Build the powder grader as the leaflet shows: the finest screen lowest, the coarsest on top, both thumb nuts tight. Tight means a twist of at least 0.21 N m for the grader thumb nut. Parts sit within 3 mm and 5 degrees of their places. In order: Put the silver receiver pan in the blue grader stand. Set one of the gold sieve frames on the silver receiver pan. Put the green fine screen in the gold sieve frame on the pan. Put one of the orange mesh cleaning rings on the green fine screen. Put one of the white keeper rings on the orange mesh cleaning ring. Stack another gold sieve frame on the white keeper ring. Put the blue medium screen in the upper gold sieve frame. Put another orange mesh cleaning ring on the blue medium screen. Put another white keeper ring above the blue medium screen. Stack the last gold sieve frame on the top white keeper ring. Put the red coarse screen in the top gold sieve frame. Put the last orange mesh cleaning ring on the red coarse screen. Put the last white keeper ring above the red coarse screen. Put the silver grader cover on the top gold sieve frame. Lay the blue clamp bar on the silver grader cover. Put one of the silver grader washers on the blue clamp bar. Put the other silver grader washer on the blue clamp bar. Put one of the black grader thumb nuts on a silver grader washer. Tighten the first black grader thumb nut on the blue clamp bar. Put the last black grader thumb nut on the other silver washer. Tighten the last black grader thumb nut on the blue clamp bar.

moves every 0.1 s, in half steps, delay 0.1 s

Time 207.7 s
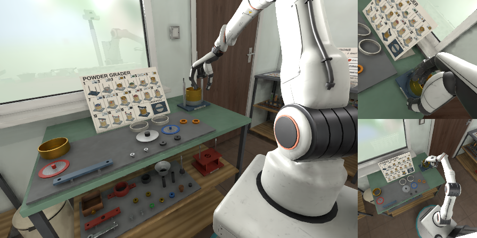C525 R528558479500600503416499554048t522529677i534598678m509599678r486557594l470556584e564467365

R450522430498496500500t500510500i500497500m500496500
R447520431t500504499i499497500m500496499r500501499l500500499
R449522434498498502500t499500500i500499500m500498500r500501500l501500500
R449522434498498502500t500502500i500499500m500499500
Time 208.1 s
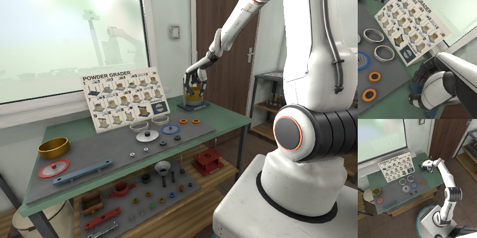C525 R517563464500600503415499552030t522540677i534591678m509591678r486557593l470556584e562462355

R449522434t500511498i500496499m500496499r500500498l500500498
R449520434500498502500t500502500i500501500m500501500r500500501l500500501
R449522434i500501500r500500501l500500501
R449522434500498502500
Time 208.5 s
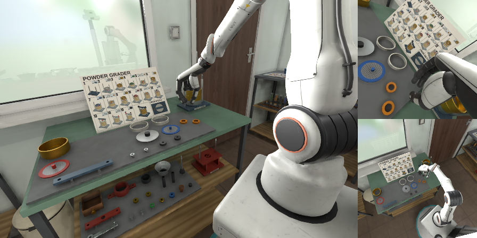C525 R506568449499600502414498551021t522546675i533589677m509589677r486557592l470556583e560460347

R449522434
R449522434498496502500
R449520434
R453522436
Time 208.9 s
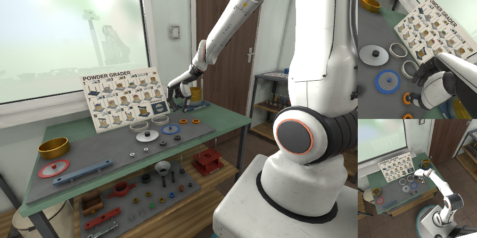C525 R494574435499600502413498550028t521542677i533591678m509592678r486557594l470556585e559458340

R460528445500498502500
R469534459
R480532474
R491524485
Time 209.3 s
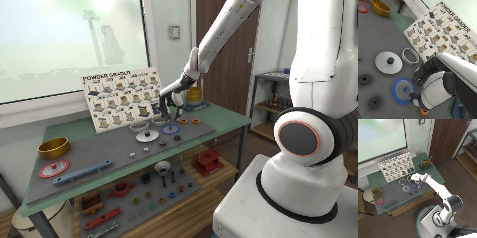C525 R485580424498600502413498549028t521542677i533591678m509592678r486557594l470556585e558458338

R498512494
hold
hold
hold
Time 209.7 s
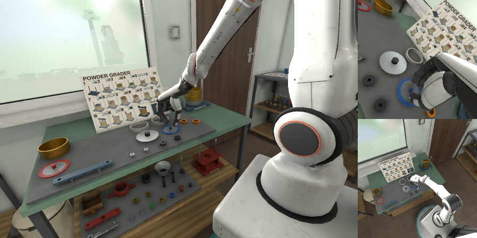C525 R484584422498600502413498549028t521542677i533591678m509592678r486557594l470556585e557458339

hold
R500498498
R498498498
hold
hold
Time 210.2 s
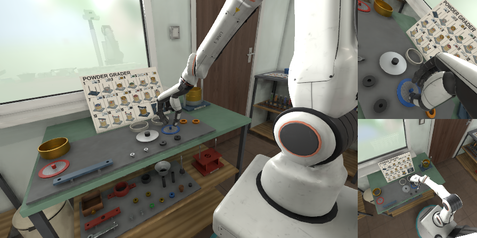C525 R483584422498600502413497549028t521542677i533591678m509592678r486557594l470556585e557458339

hold
R500502500
R502506500
R502510498
R500510498
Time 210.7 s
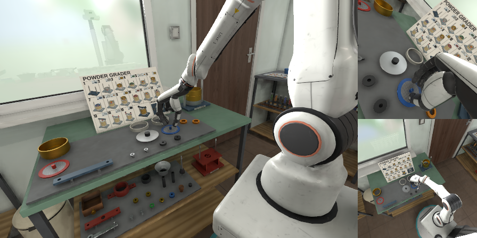C525 R484585422498600502413497549028t521542677i533591678m509592678r486557594l470556585e557458339

R500510498
R502510500
R502510500
R500510498
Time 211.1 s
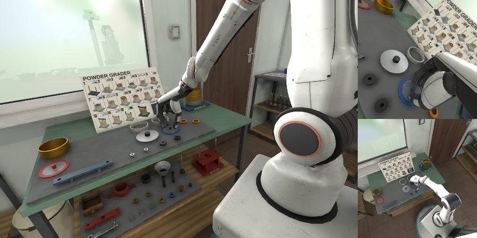C525 R483587422498600501413497549028t521542677i533591678m509592678r486557594l470556585e556459341

R500510498
R502510498
R502498498
hold
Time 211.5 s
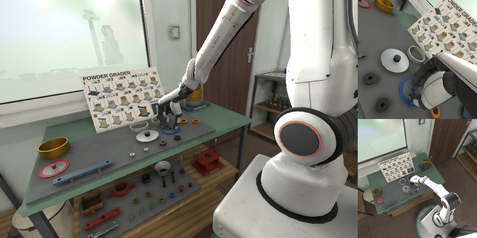C525 R483588422498600501413498549027t522542676i533591678m509592678r486557594l470556585e556459342

hold
R500500500
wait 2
Rt500501500
Rt500503500i500498500m500497500
Rt500505500i500496500m500495500
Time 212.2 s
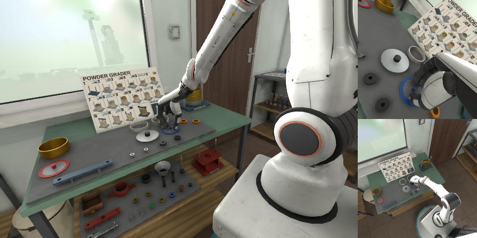C525 R483588422498600501413497549028t521541677i533591678m509592678r486557594l470556585e556459342

Rt500505500m500495500
Rt500505500i500496500m500495500
Rt500505500i500496500m500495500
Rt500505500i500496500m500495500
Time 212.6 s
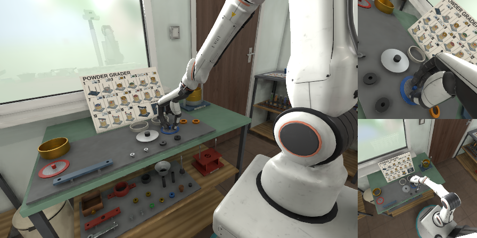C525 R483588422498600501413498549018t522546677i534586678m509586678r486557594l470556585e556459342

Rt500505500i500496500m500495500
Rt500505500i500496500m500500499
Rt500506499i500496500m500501499
Rt500506500i500501500
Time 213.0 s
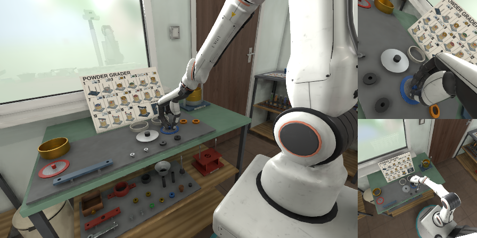C525 R483588422498600501413497549009t522551677i534581678m509582678r486557594l470556585e556459342

Rt500505500i500501500
Rt500504500
Rt500502499i500498500
Rt500502498i499497499m500498499r500500496l501500497
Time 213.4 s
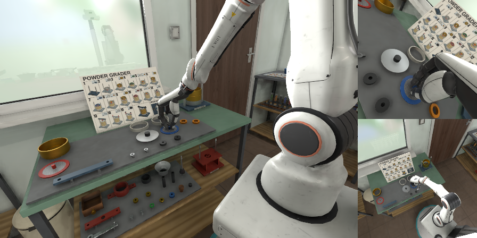C525 R483588422498600502413497549004t522557677i534582678m509583678r486557594l470556585e556459342

Rt500503498i499496499m500497499l501500496
Rt500503499r500500496
R502498500i500498500r500501496l500501497
R502492500m500499500l500501497
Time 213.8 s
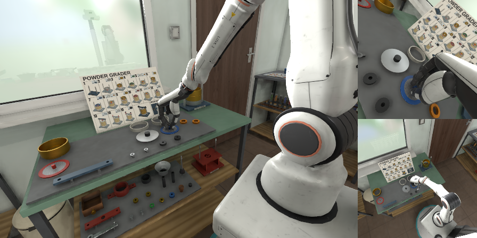C525 R483588422498600502413497549002t522557676i533580678m509582677r486557589l470556581e556459342

R502484500r500501497l500501497
R500476500
R500470500
R500468500
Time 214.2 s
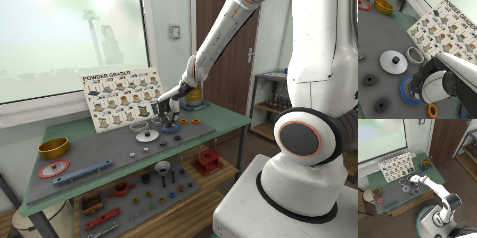C525 R483585422498600502413497549002t522557676i534580678m509582677r486558586l469557578e557459340

R500472500
R502484500
hold
hold
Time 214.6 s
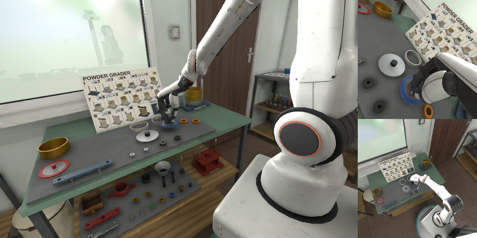C525 R484580422498600502413497549002t522557676i534580678m509582677r486558586l469557578e558458337

hold
R504484504
R507466511
R516446525
R525436538
